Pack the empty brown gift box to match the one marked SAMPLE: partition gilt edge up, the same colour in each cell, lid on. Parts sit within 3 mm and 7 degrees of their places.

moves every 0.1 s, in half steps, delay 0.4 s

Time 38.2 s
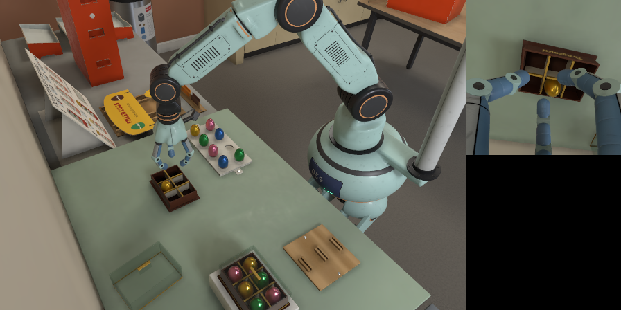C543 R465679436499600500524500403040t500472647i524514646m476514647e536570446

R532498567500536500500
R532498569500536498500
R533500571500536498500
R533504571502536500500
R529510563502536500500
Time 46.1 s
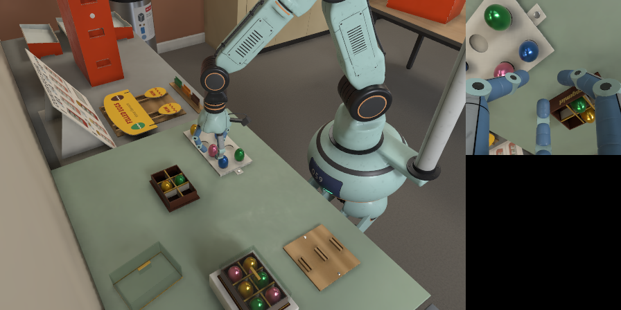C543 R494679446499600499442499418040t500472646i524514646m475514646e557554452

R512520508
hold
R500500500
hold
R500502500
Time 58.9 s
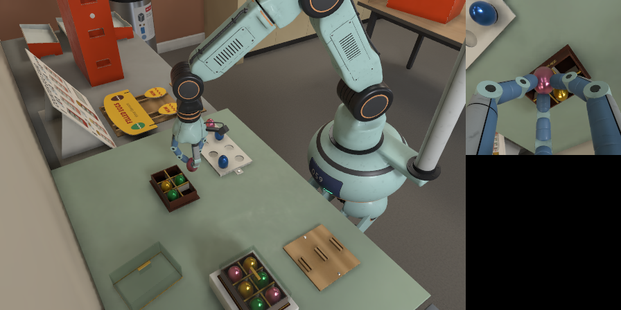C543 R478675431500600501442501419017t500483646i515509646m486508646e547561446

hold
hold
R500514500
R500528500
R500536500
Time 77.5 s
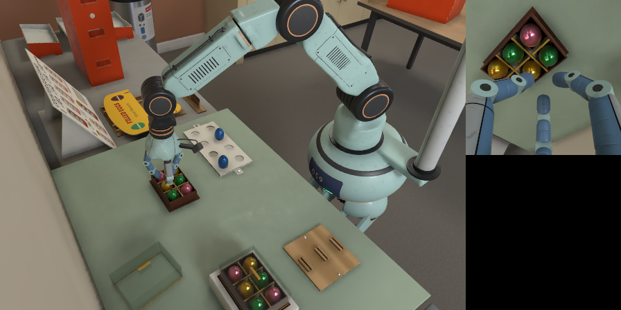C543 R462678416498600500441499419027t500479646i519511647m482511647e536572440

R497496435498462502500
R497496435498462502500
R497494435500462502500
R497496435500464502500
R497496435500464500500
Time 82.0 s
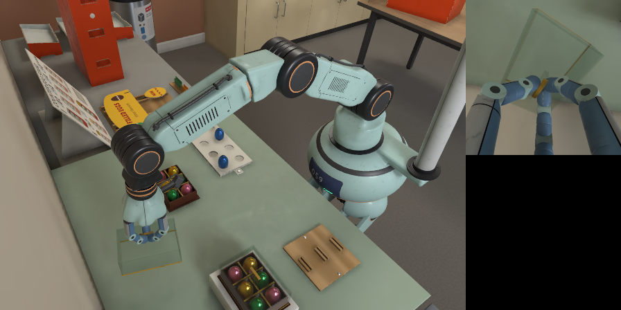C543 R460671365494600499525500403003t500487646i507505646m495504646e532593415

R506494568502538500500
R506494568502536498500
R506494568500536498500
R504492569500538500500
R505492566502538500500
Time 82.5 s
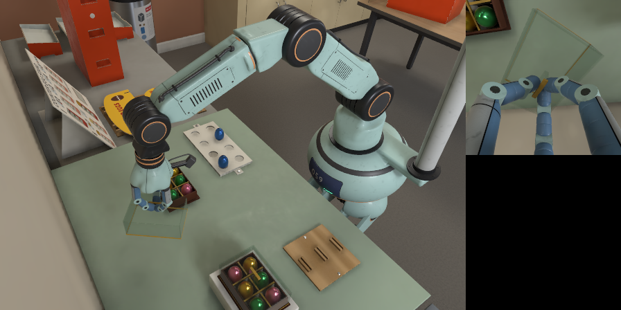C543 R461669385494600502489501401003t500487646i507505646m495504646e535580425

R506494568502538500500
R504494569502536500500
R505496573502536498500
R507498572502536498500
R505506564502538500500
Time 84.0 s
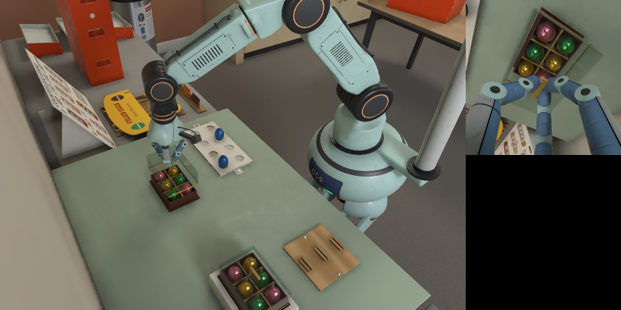C543 R464671426499600507417503444003t500487646i507505646m495504646e539569442

R498526498
R500528500
R500528500500500502500
R500530500
R500528500
R500528500
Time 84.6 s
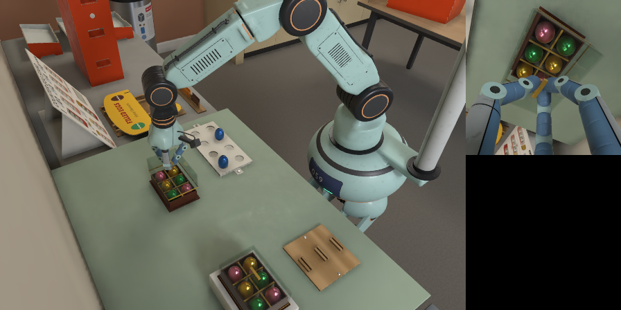C543 R463674425499600507417503445003t500487646i507505646m495504646e537570442

R500522500
R500514500t500507497i494496496m507494495
Rt500502499i498499499m503498498
R500502500t500499500i501501500m499501500
Rt500497500i503501500m497502500
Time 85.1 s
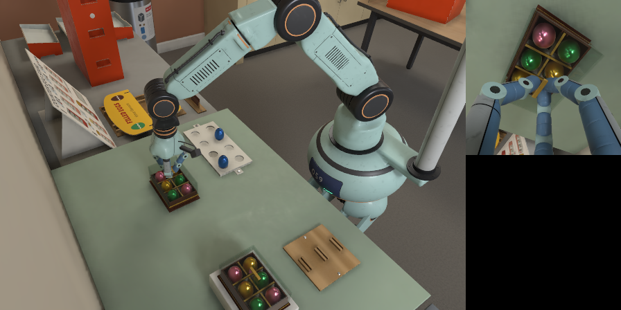C543 R463682426499600507417503445003t500487646i507505646m495504646e535573441

R500502500t500495500i504502500m496502500
Rt500492500i508504501m488506500
Rt500496500m490504500
Rt500499500i505503501
Ri503501500m498501500
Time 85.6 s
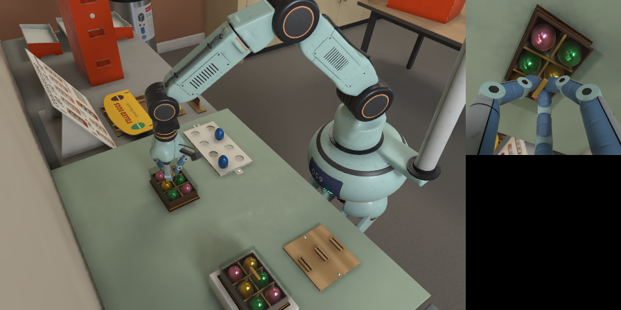C543 R463684425499600507417503445007t500485647i508506646m493506646e534574441

Rt500501500
hold
hold
R500484500t500488500i511506500m489506500
R502466502t500482500i516509500m484509500
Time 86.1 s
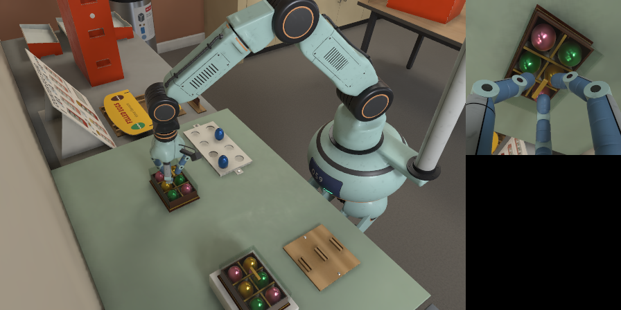C543 R463684425499600507417503445024t500480647i517510646m483510646e534574441

R514446507
R528434517m492504500
R545438530
R559448539
R566458544
R565466540
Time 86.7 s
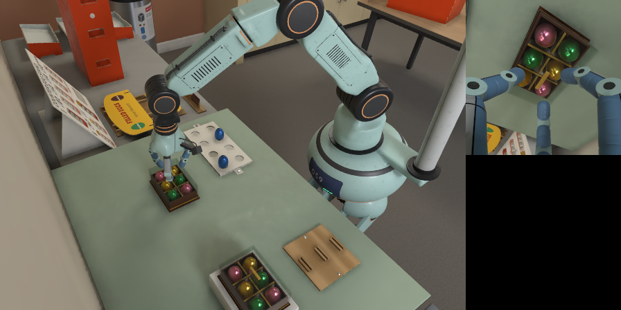C543 R464678426498600507417502445054t500464647i530517647m470518646e537570442

R552474532
R533484522
R517492511
hold
hold
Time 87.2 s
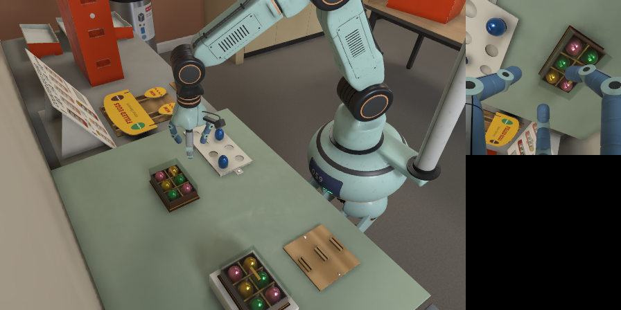C543 R480664436498600506417502445060t500462647i533519646m467519646e554557448

hold
hold
hold
hold
hold
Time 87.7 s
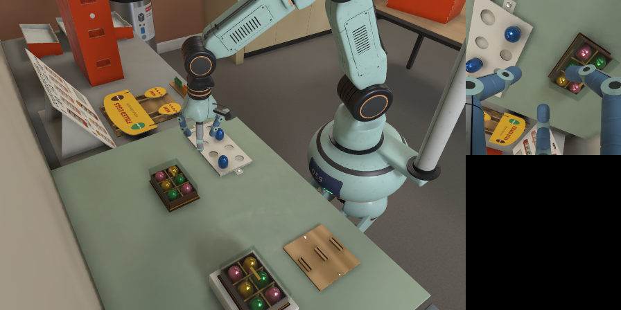C543 R484662439498600507417502445060t500462647i533519646m467519646e558554449

hold
hold
hold
hold
hold
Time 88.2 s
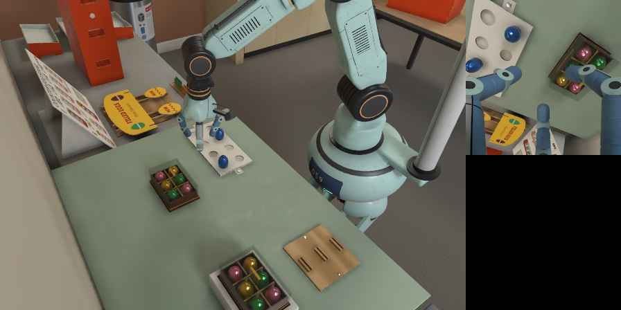C543 R484662439499600507417503445060t500462647i533519646m467519646e558554449

hold
hold
hold
hold
hold
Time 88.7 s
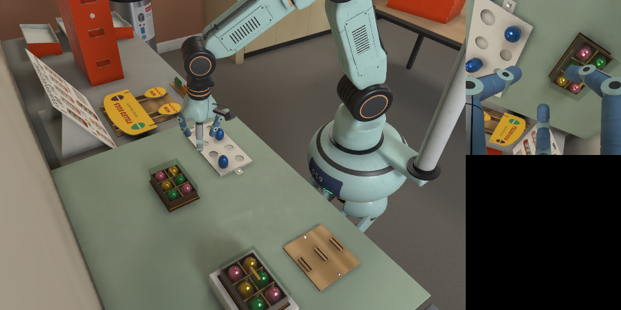C543 R484662439499600507417503445060t500462647i533519646m467519646e558554449

done
